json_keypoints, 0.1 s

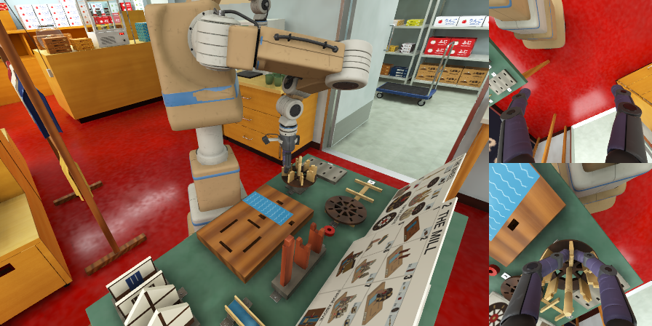R 249 -167 88, 0 0 -100, 27 96 0, 0, tips 0 -8 145, 0 9 145. L 318 317 363, 0 0 -100, -1 100 0, 126, tips 0 75 146, 0 -74 147. Base. Camera -70 -834 597, 20 81 -55, 96 -27 -4
{"right": {"points": [249.1, -167.0, 208.1, 246.2, -177.3, 88.1, 251.8, -157.7, 88.1], "thumb": [0.0, -7.7, 145.1], "index": [0.0, 9.3, 145.5]}, "left": {"points": [318.2, 317.2, 483.1, 318.0, 389.9, 362.9, 318.7, 243.8, 363.3], "thumb": [0.0, 74.6, 146.0], "index": [0.0, -74.0, 146.6]}, "base": [0.0, 0.0, 0.000]}

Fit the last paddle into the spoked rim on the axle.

{"right": {"points": [249.1, -167.0, 208.2, 246.3, -177.2, 88.3, 251.8, -157.7, 88.2], "thumb": [0.0, -5.2, 143.6], "index": [0.0, 3.8, 143.5]}, "left": {"points": [318.3, 317.0, 483.1, 318.1, 389.9, 363.0, 318.8, 243.8, 363.2]}, "base": [0.0, -0.1, 0.000]}
